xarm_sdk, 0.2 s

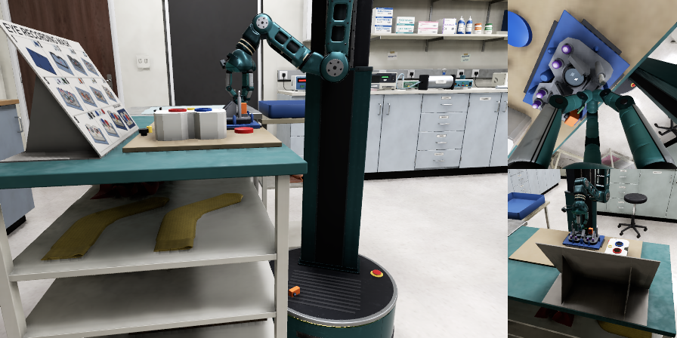R 152 -290 946, 0 0 -100, -53 85 0, 0, tips 0 -8 153, 7 4 153, -7 4 153. Base. Camera 1226 101 1014, -92 -30 -26, -31 95 -1
arm.set_servo_cartesian([152.4, -289.7, 946.2, -179.9, -0.1, -147.9])
arm.set_gripper_position(0)
arm.move_thumb(0.0, -7.8, 152.7)
arm.move_index(6.7, 3.9, 153.0)
arm.move_middle(-6.7, 3.9, 153.0)
base.move(0.0, 0.0, 0.0)

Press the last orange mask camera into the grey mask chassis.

arm.set_servo_cartesian([152.4, -289.2, 955.3, -180.0, -0.2, -147.9])
arm.move_thumb(0.0, -3.9, 150.7)
arm.move_index(0.9, 0.3, 149.8)
arm.move_middle(-0.8, 0.2, 149.9)
base.move(0.1, 0.0, 0.0)
